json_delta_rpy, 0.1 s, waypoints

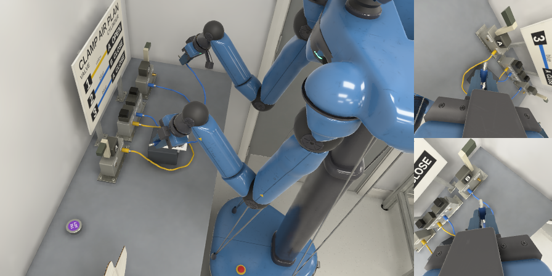R 492 -358 221, 48 -24 -84, -58 -81 -10, 14. L 488 80 219, 51 -13 -85, 51 -75 42, 14. Base. Camera 295 773 1109, 4 -64 -77, -98 -16 8

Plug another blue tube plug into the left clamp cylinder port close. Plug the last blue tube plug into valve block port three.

{"right": {"position": {"x": 47.1, "y": 55.9, "z": -8.2}, "rotation": {"roll": -0.1, "pitch": 3.1, "yaw": 11.6}, "grip": 0.00}, "left": {"position": {"x": 56.0, "y": 3.4, "z": -10.7}, "rotation": {"roll": 6.5, "pitch": 2.3, "yaw": -10.3}, "grip": 0.00}, "base": {"forward": 0.6, "left": 0.0, "turn_left": 0.0}}
